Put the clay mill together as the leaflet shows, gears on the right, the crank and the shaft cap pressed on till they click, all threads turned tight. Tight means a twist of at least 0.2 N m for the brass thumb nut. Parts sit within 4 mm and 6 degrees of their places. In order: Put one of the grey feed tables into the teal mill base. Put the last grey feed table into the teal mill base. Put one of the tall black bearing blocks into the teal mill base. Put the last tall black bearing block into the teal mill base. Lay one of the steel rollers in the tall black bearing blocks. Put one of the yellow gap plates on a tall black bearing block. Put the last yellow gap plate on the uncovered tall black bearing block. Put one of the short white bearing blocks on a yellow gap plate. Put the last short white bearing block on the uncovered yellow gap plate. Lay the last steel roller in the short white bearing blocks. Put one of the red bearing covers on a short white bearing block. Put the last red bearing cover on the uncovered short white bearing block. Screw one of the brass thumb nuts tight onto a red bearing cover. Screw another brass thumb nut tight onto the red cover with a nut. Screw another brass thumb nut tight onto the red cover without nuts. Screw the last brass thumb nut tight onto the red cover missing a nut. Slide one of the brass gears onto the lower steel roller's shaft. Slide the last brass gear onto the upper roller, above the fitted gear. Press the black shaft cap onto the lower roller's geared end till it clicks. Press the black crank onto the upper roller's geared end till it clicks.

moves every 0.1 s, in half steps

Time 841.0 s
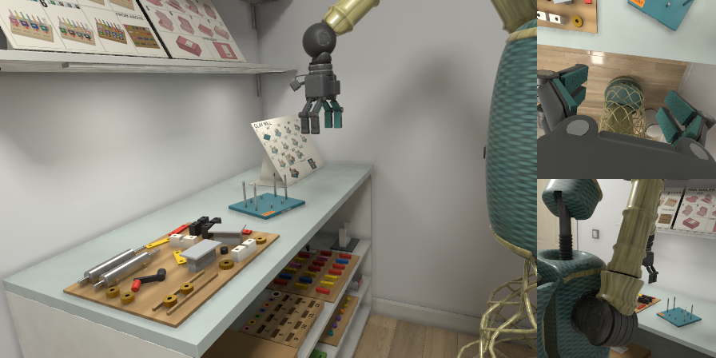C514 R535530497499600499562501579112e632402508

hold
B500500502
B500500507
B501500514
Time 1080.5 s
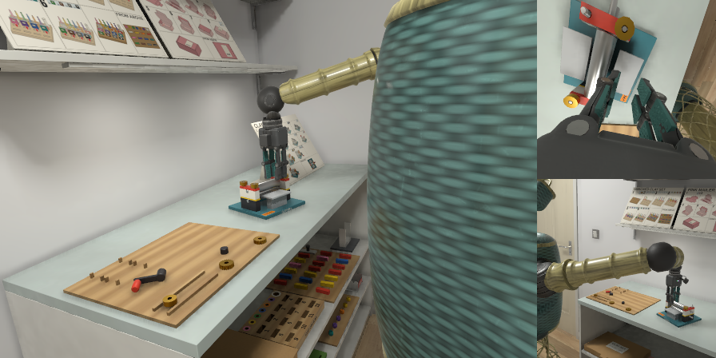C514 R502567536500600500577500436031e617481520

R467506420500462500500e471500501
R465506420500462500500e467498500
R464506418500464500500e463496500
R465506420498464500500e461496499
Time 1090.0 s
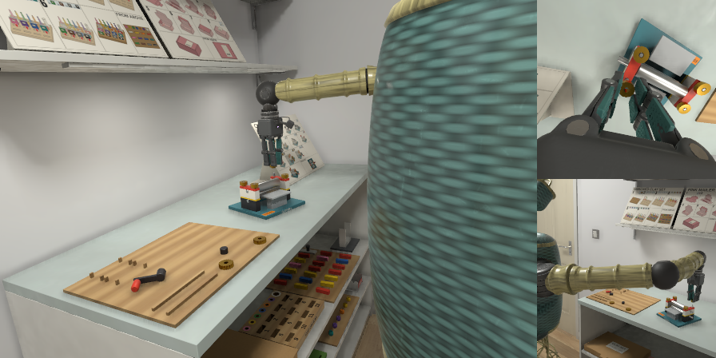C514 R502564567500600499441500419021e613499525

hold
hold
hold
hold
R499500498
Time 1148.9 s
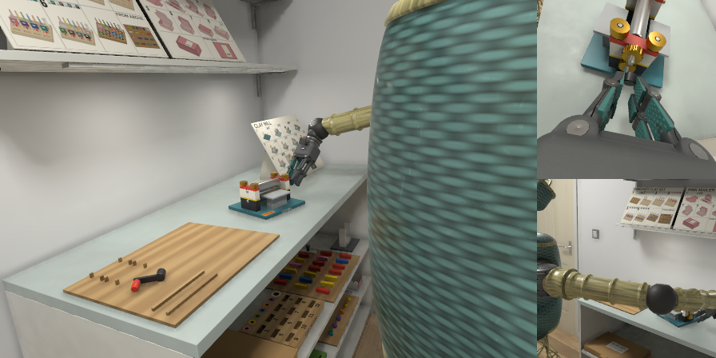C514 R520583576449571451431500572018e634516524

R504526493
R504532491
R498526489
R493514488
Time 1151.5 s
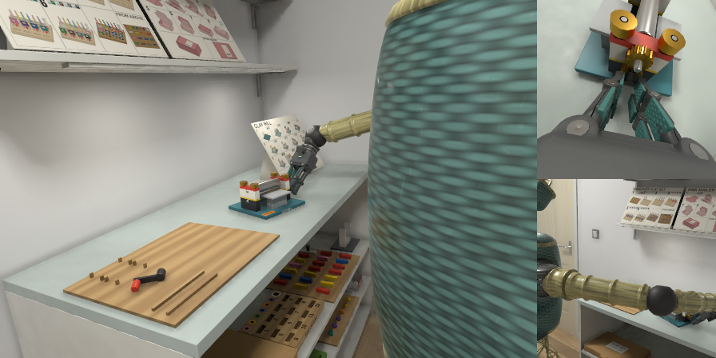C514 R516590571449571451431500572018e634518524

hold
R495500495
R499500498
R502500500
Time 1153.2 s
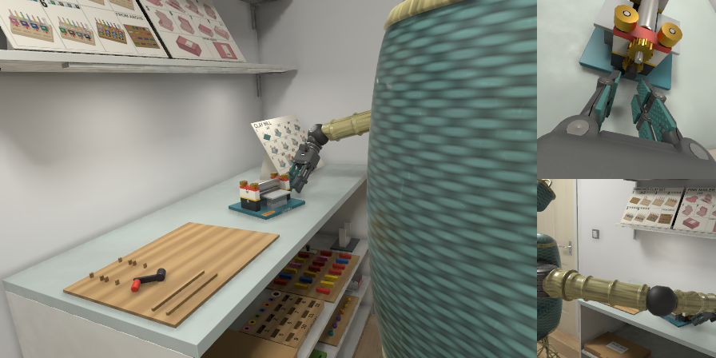C514 R520588574449571451431500572030e634518523

R510414509500502500500e517470496
R495398488502506499500e526464494
R481406467503512495500
R466432443506522493500
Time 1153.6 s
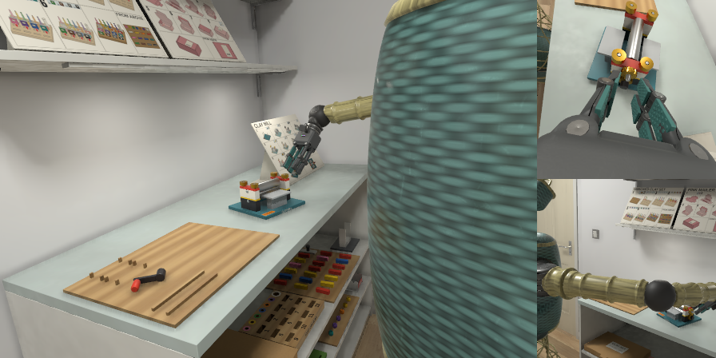C514 R519569572448572454434500575030e639510522

R456458424506532491500
R452474415507536489500
R449480412507536489503e523464489
R447488411505534489500e510466492
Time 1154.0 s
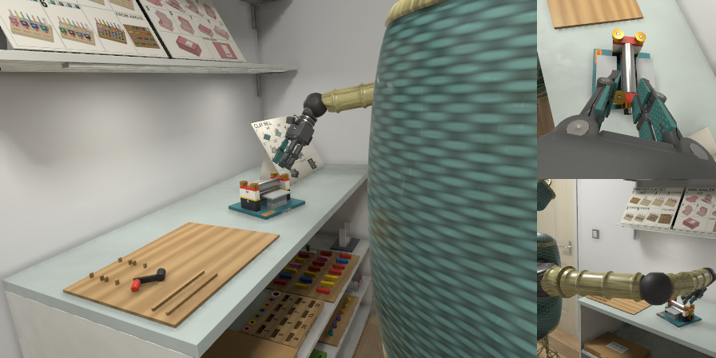C514 R509562556444578472455500589033e647501519

R448492414505536489500
R448494414505536489500
R447496411503536488505
R449500412501536486500e451436499
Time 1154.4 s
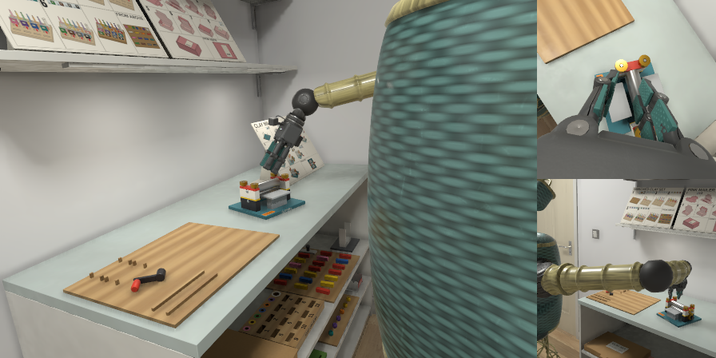C514 R498561537446583489480500598038e643489518

R449502412501536486503e439434498
R450506414501536488500e421432496
R448506414499536487504e407428493
R449510412499536485500e399432491
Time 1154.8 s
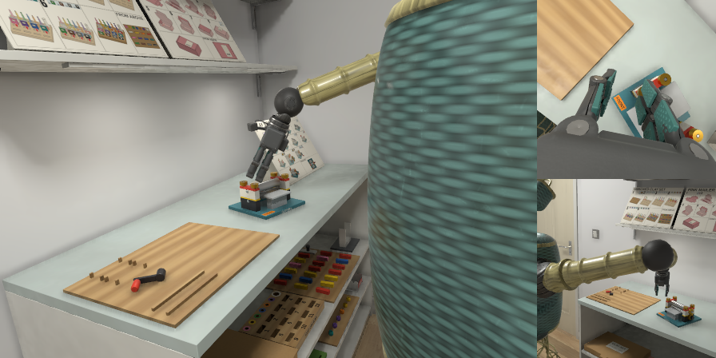C514 R487562519453588503507500600045e627475517

R447512411497536485503
R449512412497536487500
R448514414496536489504e382448476
R449516412495536488500e381462474
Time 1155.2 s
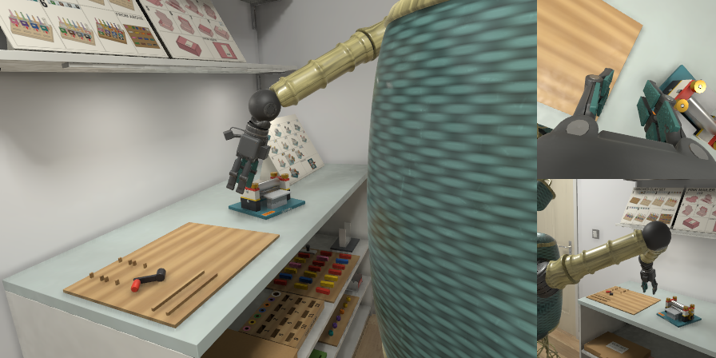C514 R475565500464592513534500594053e603462513

R451516412495536488504e382468470
R450518414495536488500e381474466
R449518412493536488504e382482462
R449520412493534488500e386490459
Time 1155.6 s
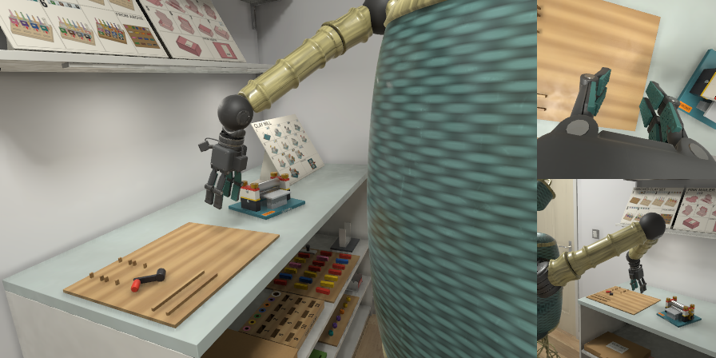C514 R464569481476596517558500582061e577456506

R449520412492534490504e391496458
R449520412492536492500e395500457
R449518412490536491504e401506456
R449518412490534491500e408512456
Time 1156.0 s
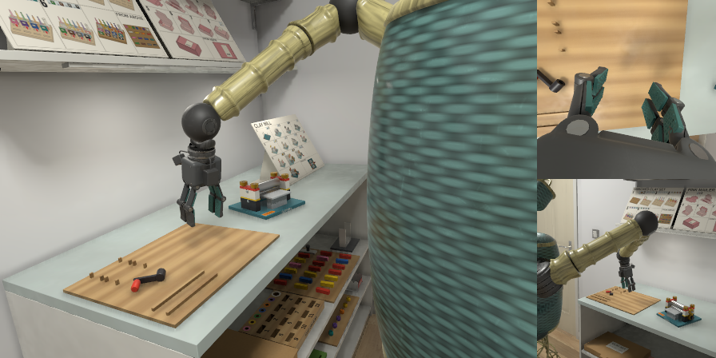C514 R453573462488598515577500563069e554456496

R449520412489534493504e412516455
R449520412489536495500e418520456
R451518412489536495504e424522457
R449518412487534495500e428526458
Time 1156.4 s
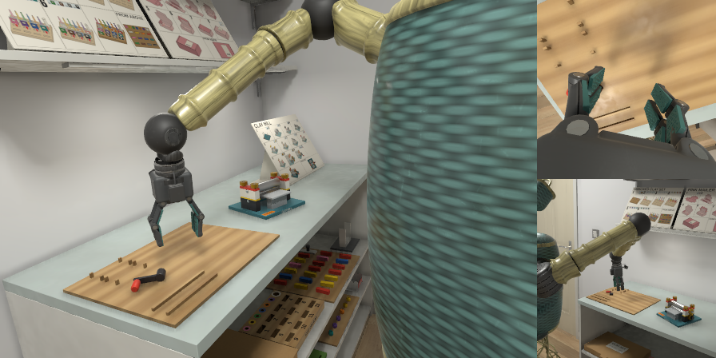C514 R442577443496599509591500541078e536460486

R448518414486534497503e432528457
R455520422488532497500e441526462
R462522434490526498500e450526468
R475528457494516501500e466524480
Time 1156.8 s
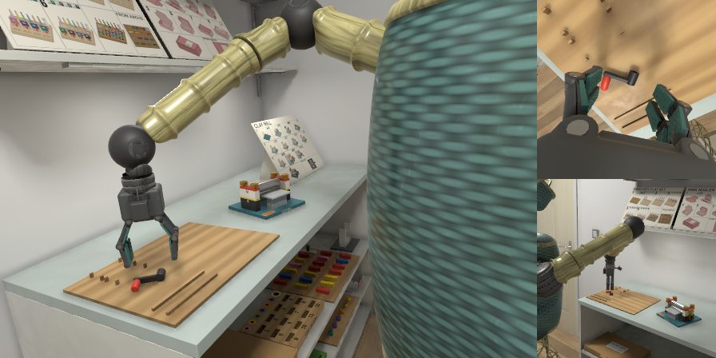C514 R431581427501600501598499518081e522465478

R488534481498508501500e481524493
R497524495e492516500
Re500504502
hold
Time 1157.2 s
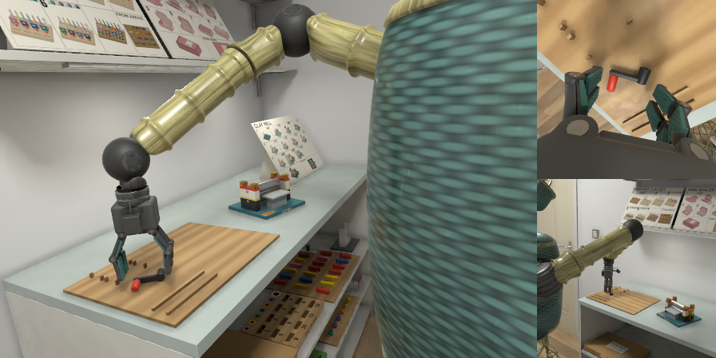C514 R430586424500600500599500515081e519469476

hold
R500500500
hold
R500500502
R501500502
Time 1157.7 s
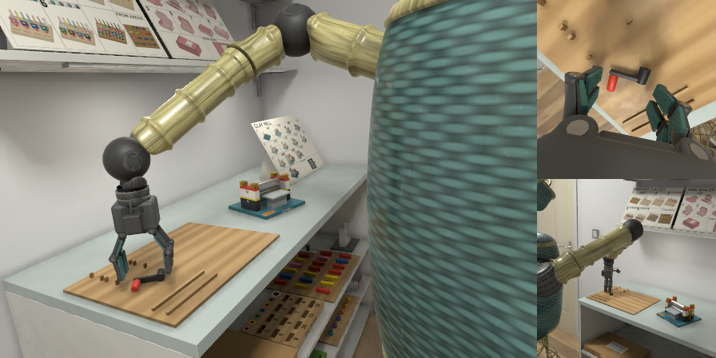C514 R430586424500600500599500515081e519469477

hold
R500500500
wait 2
R498514501
R497528503
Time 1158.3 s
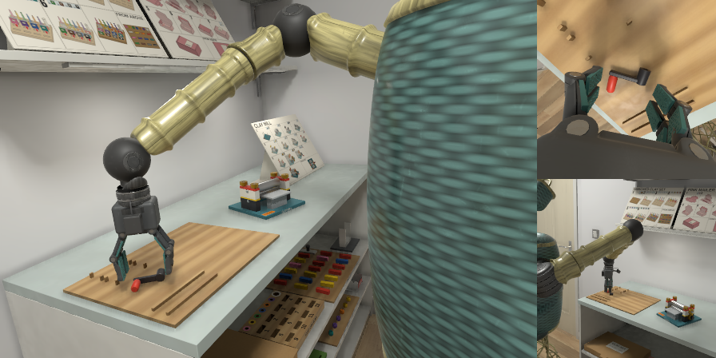C514 R430587425500600500599500515081e519469477

R498534501
R498528500
R500518498
R500508500
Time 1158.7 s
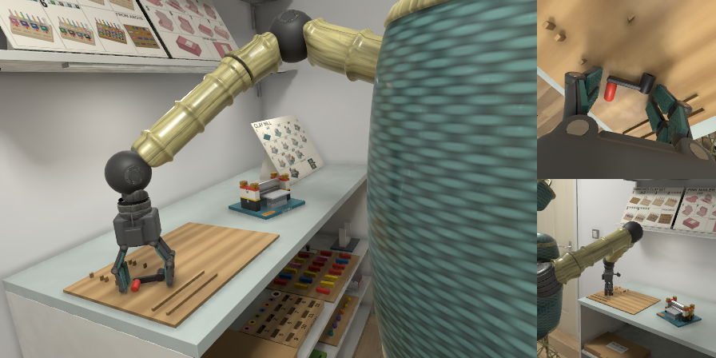C514 R429593425500600500599500515081e517472476

hold
hold
R500500500498500500460
R500500500498500500460
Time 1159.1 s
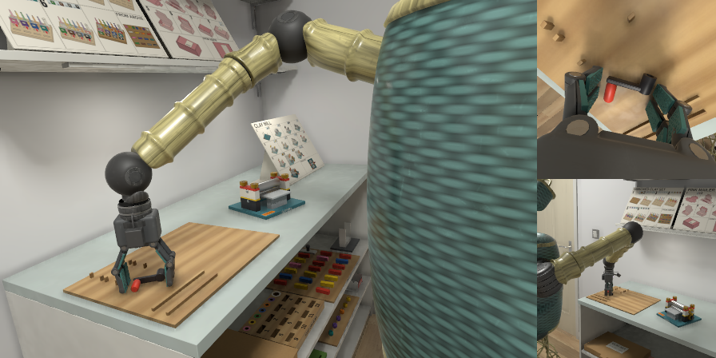C514 R429594425500600500599500515079e517472476

R500500500500500500460
R500500498502500500460
R500500498500500500490
R500500500500500500490
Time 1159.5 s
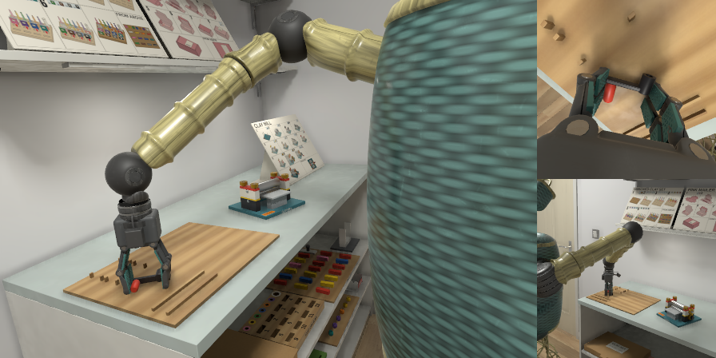C514 R429594425500600500599500515064e517472476

R500500502500500500490e501506504
hold
hold
hold
hold
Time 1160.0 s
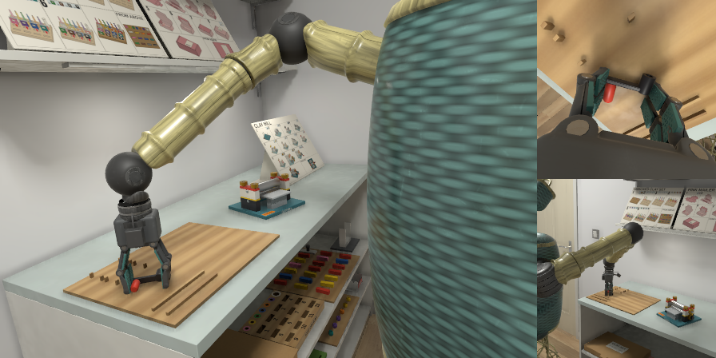C514 R429594425500600500599500515064e517473477

hold
hold
R503480503500498500500
R509464512500494500500
R525460535500486500500e538482532
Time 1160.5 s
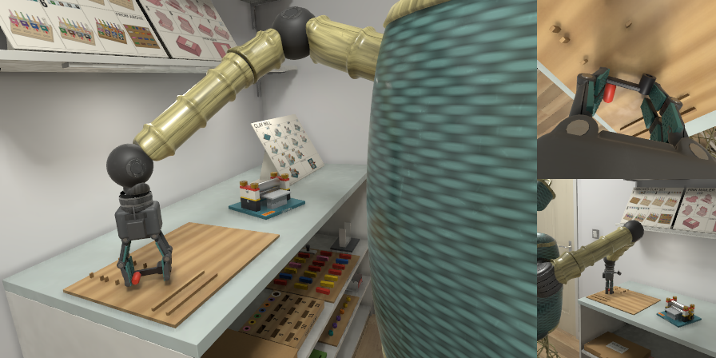C514 R431589427500600500598500518064e519470477

R538468556500478500500e554490550
R548470577500470500500e568490559
R556470585499466498500e578490562
R559468588500464498500e584492563
